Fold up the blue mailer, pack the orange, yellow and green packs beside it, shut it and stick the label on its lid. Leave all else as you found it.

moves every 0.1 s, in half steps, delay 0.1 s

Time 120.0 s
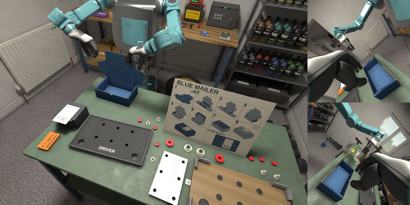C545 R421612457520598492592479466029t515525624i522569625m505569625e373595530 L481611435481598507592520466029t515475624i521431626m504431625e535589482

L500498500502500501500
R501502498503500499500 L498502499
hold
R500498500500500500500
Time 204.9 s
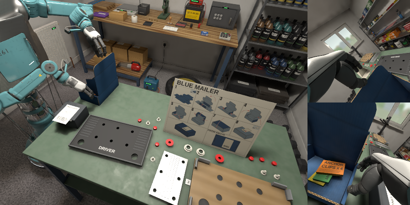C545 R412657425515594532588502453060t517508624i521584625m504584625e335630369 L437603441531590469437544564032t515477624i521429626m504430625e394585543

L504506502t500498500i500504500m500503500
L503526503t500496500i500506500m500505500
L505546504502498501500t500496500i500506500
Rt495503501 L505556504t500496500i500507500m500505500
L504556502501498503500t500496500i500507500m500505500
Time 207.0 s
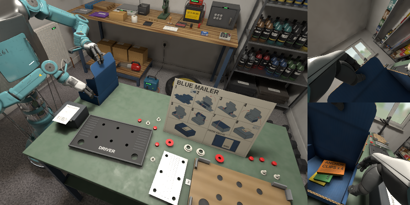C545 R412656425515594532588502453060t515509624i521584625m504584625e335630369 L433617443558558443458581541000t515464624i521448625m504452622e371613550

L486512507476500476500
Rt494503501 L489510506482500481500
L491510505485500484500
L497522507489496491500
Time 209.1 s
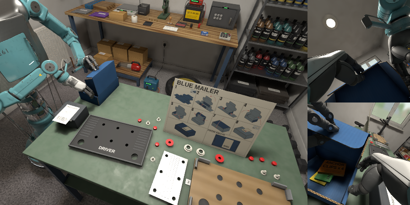C545 R412656425515594532588502453059t515509624i521584625m504584625e335630369 L424632447568525431482597518010t514465624i522442627m506437627e353628546

Rt495501500 L509536495t502515500i500483496m499492497
L511536494506500505500t501520500i500481495m498490497
L513534495t501511501i499485497m498494497
L513532495t500503500i499496500m498500497
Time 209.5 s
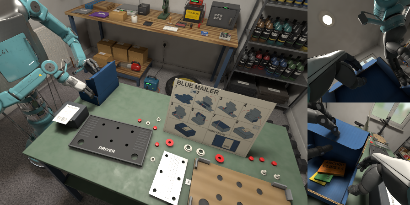C545 R412656425515594532588502453060t515509624i521584625m504584625e335630369 L425638447567530432479595522044t515481624i522424624m505418626e354629544

L515528496i499503502m499507498
L515522496t500498500m499510498
Li500503501m500511499
Lm500511499
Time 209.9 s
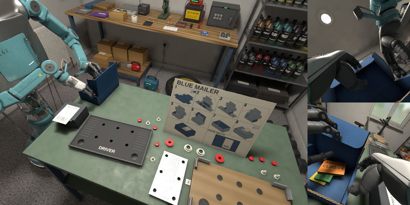C545 R412656425515594532588502453060t515509624i521584625m504584625e335630369 L427642446567530432479595522044t515481624i521425625m503418624e356630543

Lm500510499
Lm500508500
Lm500507500
hold
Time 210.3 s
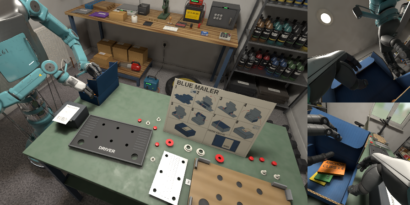C545 R412656425515594532588502453060t515509624i521584625m504584625e335630369 L427643446566531432479595522040t515481624i521425625m503426624e356630543

Lm501504500
Lm501502501
Lm501501501
Le514490504
Lm500500501e522486506
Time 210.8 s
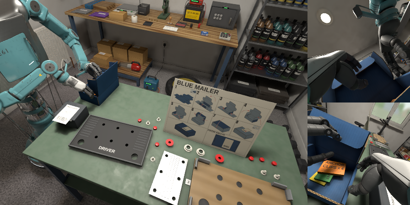C545 R412656425515594532588502453060t515509624i521584625m504584625e335630369 L427643446566531432478595522039t515481624i521425625m504428625e356629543

L497494503t500505500i500495500m500493500
L484482510t500511500i500489500m500489500
L479468512501500503500t500516500i500485500m500480500
L484462510504500506500t500517500i500484500m500480500
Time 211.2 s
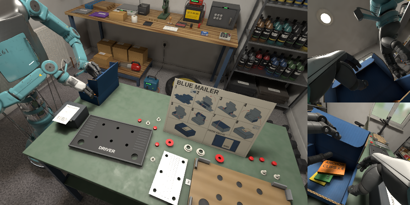C545 R412656425515594532588502453060t515509624i521584625m504584625e335630369 L424640447566531432478595522053t515487624i521418625m504420625e356626547

L495458506508500510500m500478498
L504458502511502514500m500486498
L511464496514504517500m500499500e495492511
L514468493512508521500m500506501e514486509
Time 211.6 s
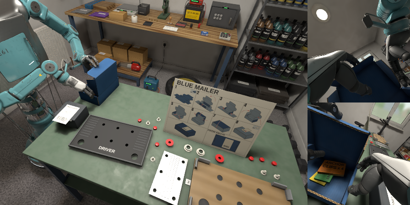C545 R412656425515594532588502453060t515509624i521584625m504584625e335629369 L423632448563541434470591529085t515501624i521405625m504397624e353624551

L516474490511510523500m500507501e543466516
L519486491511510525500e568444520
Rt494502501 L525498494512508526500
L527504495512506527500
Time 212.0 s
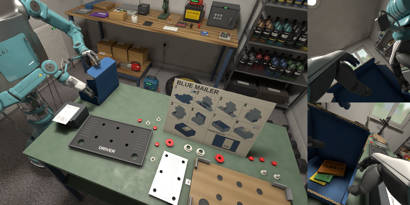C545 R412656425515594532588502453060t515509624i521584625m504584625e335630369 L426628446550556434458582539082t515502624i521405625m504404625e365614554

L524506496511506529500
L521508497509506528500
L521508497509504528500
Rt495502499 L519508498509504528500
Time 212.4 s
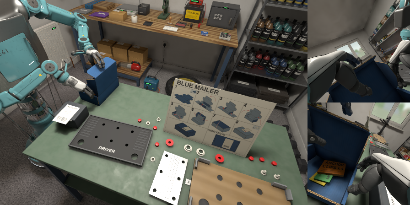C545 R412656425515593532588502453060t515509625i521584625m504584625e335630369 L430629445535570437445569547082t515502624i521405625m504404625e376602554

L514508498510504527500
L507512499512502527500
L503514499512502527500
L504514500512502527500
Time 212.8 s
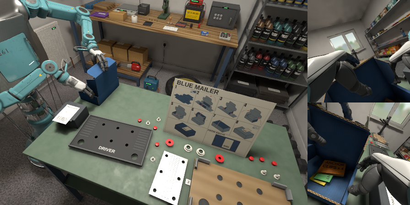C545 R412656425515594532588502453060t515509624i521584625m504584625e335630369 L431631445519580442434554553082t515502624i521405625m504404625e384592553

L499510502513500528500
L482500510519500531500
Rt495503500 L466494515523500531500
L463490518525500531500e514434498
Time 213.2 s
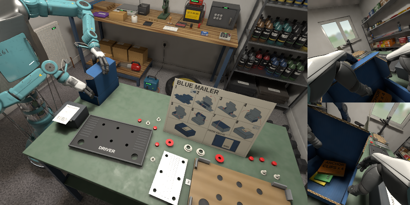C545 R412656425515594532588502453060t515509624i521584625m504584625e335630369 L428633447501588452425532558082t515502624i521404625m504404625e388581552

L462492516524500533500
L465494515524500533500
L466498513524500533500
L466504513523500531500i500503500m500501500
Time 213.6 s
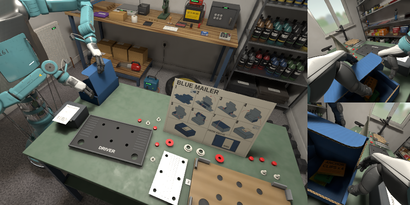C545 R412656425515594532588502453060t515509624i521584625m504584625e335630369 L419631451480593468421504561084t515502624i521402625m504404625e391571550

L467508514521502527500
L467514514518502524500i501504501
L471516511514500517500m500503501
L483512508508500510500
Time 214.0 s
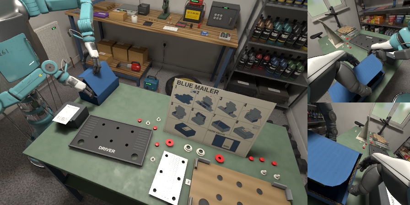C545 R412656425515594532588502453060t515509624i521584625m504584625e335630369 L411633454463591481422481560083t515502624i521405625m504402625e393569547

hold
Rt494503500 Li499499500m500505500
hold
L503504499t500496500i499502500m500501500
L503508497t500490500i500508499m500499500
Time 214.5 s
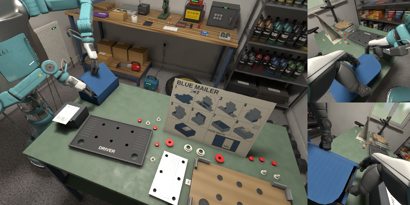C545 R412656425515594532588502453060t515509624i521584625m504584625e335630369 L410634455461590483423478560082t515502624i521406626m504403625e393570547

L504510495501500503500t500488500i500510499
L506510496t500488500i500498500
Rt495503501 L506508496500500500500t500489500
L505508498499500497500t500498500i500505500m500502500
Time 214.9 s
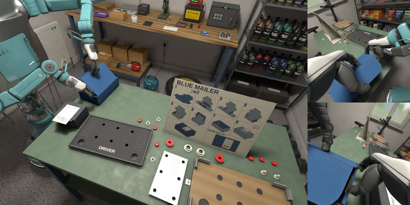C545 R412656425515593532588502453060t515509624i521584625m504584625e335630369 L410635454460590484423477560068t515489624i521410625m504402625e394570546

L505508498497500497500t500492499i500515499m500506500
Rt495503500 L505508498t500496500i500513500m500505500
L503508497495500496500t500498500i500508500m500504500
L503510499489500486500t500497500i500507500m500505500
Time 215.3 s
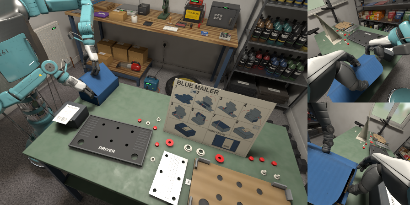C545 R412656425515593532588502453060t515509625i521584625m504584625e335630369 L411636453462591482423480560054t516482624i521418625m504407625e393571546

L502512501483500479500t500496500i500507500m500505500
L501512503479500473500t500497500i500505500
L502512501477500469500t500497500i500505500m500503500
L503512499478500472500t500497500i500505500m500504500
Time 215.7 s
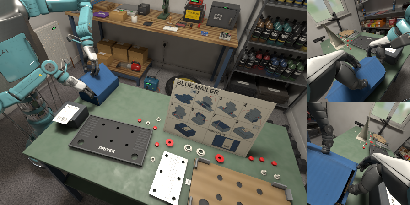C545 R412656425515593532588502453060t515509625i521584625m504584625e335630369 L412638453478593470421501561047t516479624i521424625m505411625e388576553

Rt496503499 L505510498480500476500t500496500
L507512499481500478500t500496499i500504499m500504500
L507512499481500478500t500496499i500504499m500503500
L507516499480500476500t500496499m500503500
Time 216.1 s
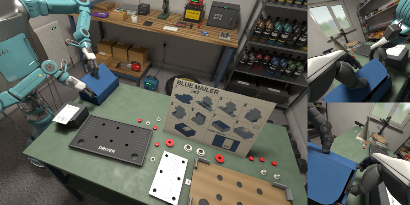C545 R412656425515594532588502453059t515509624i521584625m504584625e335630369 L413640452495590457423524560040t516477624i521428625m505416625e383583557

L507518499479498473500
Rt496503501 L504524502479498473500t500497500i500502500m500502500
L501528503480500476500t500498500
L499530502483500479500t499500501i500501501
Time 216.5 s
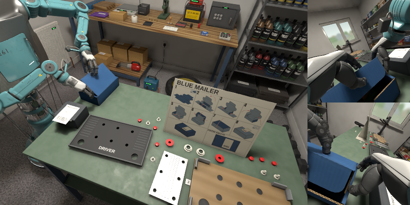C545 R412656425515594532588502453059t515509624i521584625m504584625e335630369 L413643452511582444430546554035t516474624i521430625m505418625e376594559

L498532504486500483500t499501501i500500501m500499500e469544501
Rt496502500 L497530503489498486500t499502500e472538498
L497530503493498492500
L496528505495500496500i500500499
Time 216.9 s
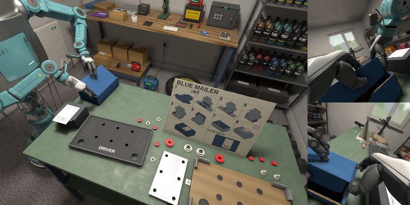C545 R412656425515594532588502453059t515509624i521584625m504584625e335629369 L412648452521575437436559549038t516476624i521429626m505418625e370601560

L498524504495500496500t499501500
L501516503
hold
Li500501500
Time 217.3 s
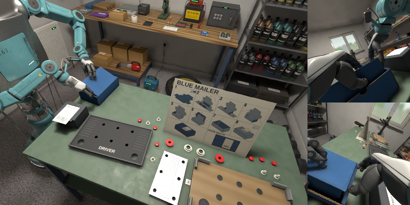C545 R412656425515594532588502453060t516509624i521584625m504584625e335629369 L411651453522573435438562548040t516478624i522428625m505418625e367604560

hold
R498520499 L504502500505500504500t499499500
R496504494 L504500500513500515500
R492486483 L502500501521500525500
R485468466 L497502501523500531500
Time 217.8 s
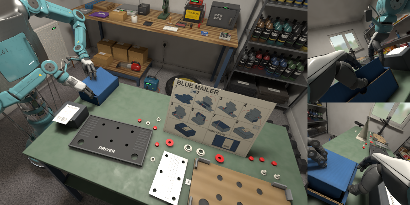C545 R412656424515594531588502453058t513511624i521584625m504584625e334629368 L411651453517578440434554551041t516479624i522427625m505418625e372599560

R482464459t502499500 L492506503525502531500
R486478469t503498500 L489520504523502531500t500504500i499498500m500503500
R493490486 L489528504521500527500i499498500m500507500
L491530505515500520500m499509500
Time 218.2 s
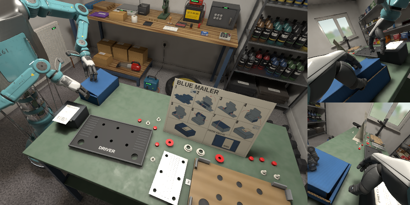C545 R409650417516594530588500452059t514510624i521584625m504584625e332629363 L409654454498589454425530559042t515479624i521427625m505417625e380591557

L494526504508500510500m499509499
L497522501505500504500m499507499
L497520501m500506500
hold
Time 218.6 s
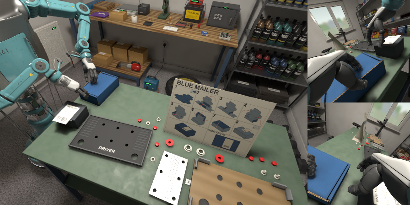C545 R408650417516594530588500452059t515510624i521584625m504584625e332629363 L408657454493591458424522561042t515482624i521425625m504423624e381591555

Lm500506501
Lm499506501
hold
Lm499506501
hold
R500500500
Lm499506501
hold
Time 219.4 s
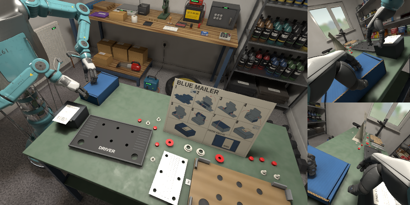C545 R408650417516594530588500452059t515510624i521584625m504584625e332629363 L408657454494591458424523561042t515482624i521425625m504424625e381591556

hold
R486492469498488490500t500504500i500496500m500496500 L494490504m499506501
R469484437498474481500t500510500i500491500m500491500e441488409 L494462504
R461480423497468477500t500512500i500488500m500488500e423476390 L496436498
R461480423497468477500t500503500i500496500m500496500e416464395 L496432498m500497500
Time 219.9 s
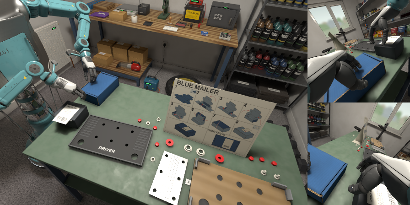C545 R404648409521593531593491463048t515515624i521578625m504578625e322626348 L407652455493591459423521560039t515482624i521425625m503430626e381587557

R462486425496468476500t501505499i500497499m500499500 L498456499m501495499
R464490424496468476500t501500500i500497500m500498500 L500484500
R463492422497466479500t500503500i500496500m500496500
R463490422497466479500t500503500m500496500 Lm500499500
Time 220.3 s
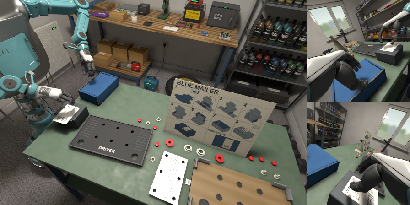C545 R397645393529589534596474486038t515520624i521573625m504574625e303615329 L407644455492591459423521561042t515482624i521425625m504425625e381584558

R463490423497468477500t500507499i500496499
R464490426499470478500t500501500i500499500
R471494443499476482500t500503500i500497500m500499500
R482494459500482487500t500508498i500494499m500497499
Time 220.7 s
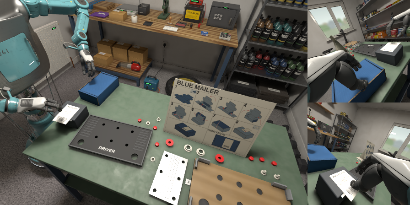C545 R389643377534585540591459508031t515524624i521569625m504571625e289597318 L407644455492591459423521561042t515482624i521425625m504425625e381584558

R486496469498486490500t500501500i500499500m500499500
R487496472498486490500t500497501i500503501m500500501
R486496469500486491500
R486494463500488491500
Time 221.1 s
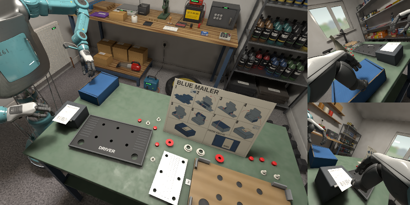C545 R386642370537583543586452519029t515525624i521569625m504570625e289585315 L407645455492591459423521561042t515482624i521425625m504425625e381584558

R483496459498486490500t500499500i500501500
R482498463498484490500
R479498464498484490500
R474496451498478486500
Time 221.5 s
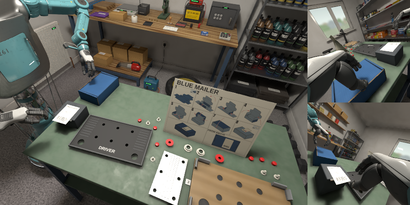C545 R383640362539580546579446528032t515523624i521570626m504570626e289577314 L407645455492591459423521561042t515482624i521425625m504425625e381584558

R467494432498472481500
R463492423497468479500
R463492422497466477500
R464492424497466477500
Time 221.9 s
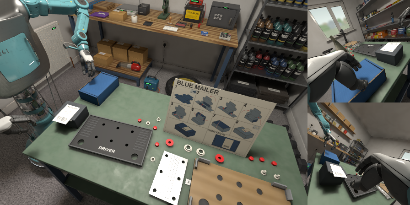C545 R376638348540575552564436543032t515523624i521570626m504570626e288577313 L407645455492591459423521561042t515482624i521425625m504425625e381584558

R466492425497468479500
R470492431497472479500
R475492444498476481500
R488494468499486488500
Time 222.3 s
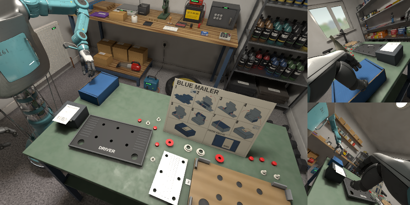C545 R369636333539570559542429557032t515523624i521570626m504570626e294579314 L407645455492591459423521561042t515482624i521425625m504425625e381584558

R498498490
hold
R502500501500500500500
hold
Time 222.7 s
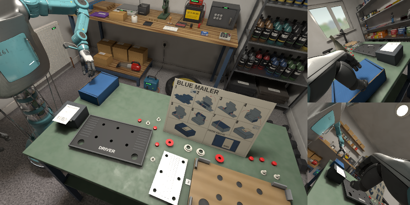C545 R368636330539569561537428559032t515523624i521570626m504570626e295579314 L407645455492591459423521561042t515482624i521425625m504425625e381584558

R500500500
hold
hold
L498500499
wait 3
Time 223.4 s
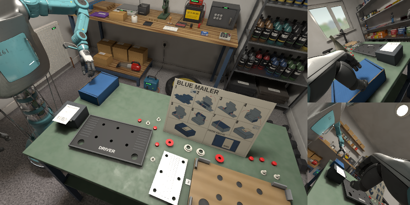C545 R368636330539569561537428559032t515523624i521570626m504570626e295579314 L407645455492591459423521561042t515482624i521425625m504425625e381584558

B499501504
B496503516
B491507534
B487510549
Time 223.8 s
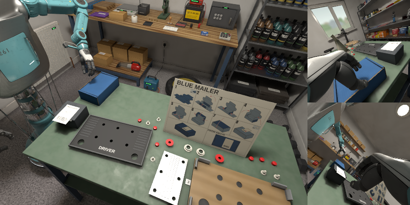C545 R373636335536569563534428560032t515523624i521570626m504570626e301579316 L405645462494591459420520557042t515482624i521425625m504425625e374584564

B485512558
B485512559
B487511553
B490509540
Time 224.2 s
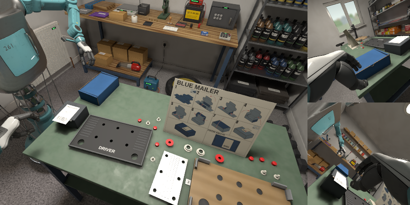C545 R387636357524569568523428565032t515523624i521570626m504570626e320579325 L397645488502591458411521542042t515482624i521425625m504425625e348584582

B494505523
hold
hold
hold
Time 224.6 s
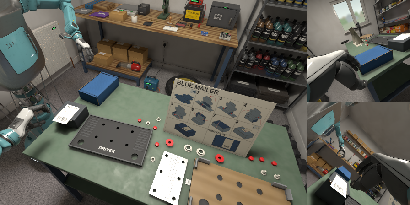C545 R389636362521569569520428566032t515523624i521570626m504570626e324579327 L394645493503591458410521538042t515482624i521425625m504425625e342584586

hold
hold
hold
hold
